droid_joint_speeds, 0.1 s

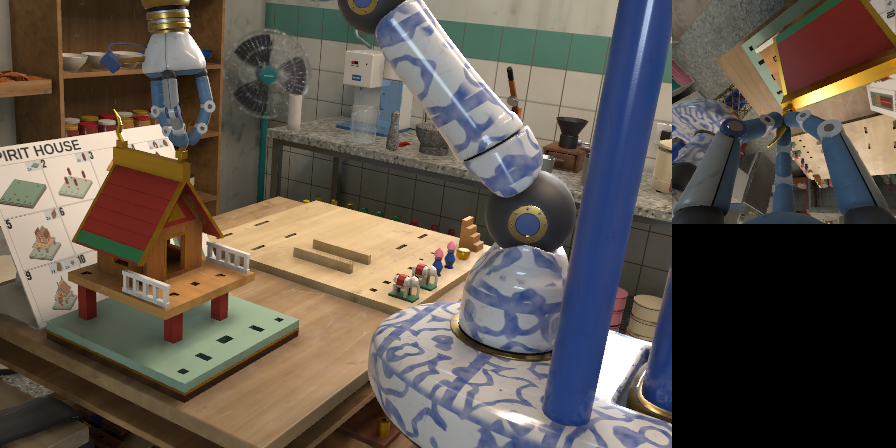R joints -16 37 -8 56 5 99 68, 554 112 330, -19 -2 -98, 52 -85 -8, 5, tips 0 -11 146, 9 4 146, -9 5 146. Torso joints 592. Base. Camera -202 898 555, 50 -81 -30, -84 -54 8

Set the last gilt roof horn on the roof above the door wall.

[0.00, -0.03, 0.00, 0.09, 0.00, -0.06, -0.01, 1.00, 0.000, 0.000, 0.000, 0.000, 0.000, 0.000, 0.000, 0.000, 0.000, 0.000, 0.000, 0.000, 0.00]
